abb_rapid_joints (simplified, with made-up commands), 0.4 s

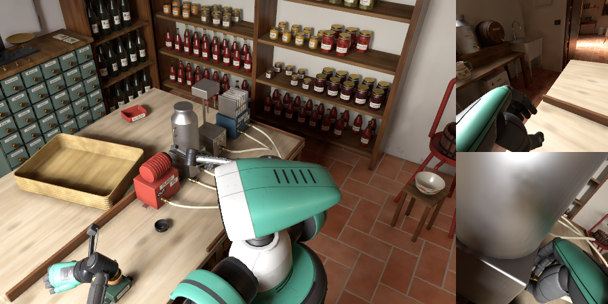R joints 70 45 -68 67 25 -89 111, 628 -456 46, 20 -13 -97, 7 -99 15, 13, tips 15 32 124, 20 61 126, 2 58 126, -13 55 123, -27 54 110. L joints 78 83 -68 134 38 -78 116, 509 302 219, 49 -23 -84, -60 -78 -14, 32, tips 15 -23 125, 21 -70 125, 4 -70 125, -12 -70 122, -27 -73 109. Torso joints 249. Base. Camera -273 563 1192, 47 -64 -61, -81 -59 0
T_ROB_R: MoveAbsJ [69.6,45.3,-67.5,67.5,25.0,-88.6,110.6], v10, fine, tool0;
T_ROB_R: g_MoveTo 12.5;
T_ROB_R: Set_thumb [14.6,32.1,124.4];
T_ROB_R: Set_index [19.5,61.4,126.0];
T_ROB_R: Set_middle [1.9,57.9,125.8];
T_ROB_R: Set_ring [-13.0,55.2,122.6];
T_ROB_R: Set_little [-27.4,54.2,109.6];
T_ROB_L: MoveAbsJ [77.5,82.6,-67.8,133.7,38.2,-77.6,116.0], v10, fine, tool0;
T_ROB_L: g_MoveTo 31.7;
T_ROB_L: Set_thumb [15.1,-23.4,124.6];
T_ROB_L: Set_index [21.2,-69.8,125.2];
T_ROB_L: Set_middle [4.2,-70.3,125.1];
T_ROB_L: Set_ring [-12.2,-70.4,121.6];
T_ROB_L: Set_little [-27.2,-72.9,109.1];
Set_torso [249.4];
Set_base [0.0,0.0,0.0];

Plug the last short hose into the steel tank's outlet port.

T_ROB_R: MoveAbsJ [69.0,50.0,-66.0,75.4,26.7,-89.6,109.5], v80, fine, tool0;
T_ROB_R: g_MoveTo 33.8;
T_ROB_R: Set_thumb [15.3,21.7,124.0];
T_ROB_R: Set_index [21.0,71.7,125.0];
T_ROB_R: Set_middle [4.2,71.5,125.3];
T_ROB_R: Set_ring [-12.7,70.8,121.2];
T_ROB_R: Set_little [-27.3,69.9,109.6];
T_ROB_L: MoveAbsJ [77.6,82.7,-67.7,133.8,38.3,-77.6,116.1], v10, fine, tool0;
T_ROB_L: g_MoveTo 32.0;
T_ROB_L: Set_thumb [15.0,-23.5,124.6];
T_ROB_L: Set_middle [4.3,-70.6,125.2];
T_ROB_L: Set_ring [-12.2,-70.3,121.6];
T_ROB_L: Set_little [-27.0,-73.2,108.9];
Set_base [-0.3,0.0,0.0];
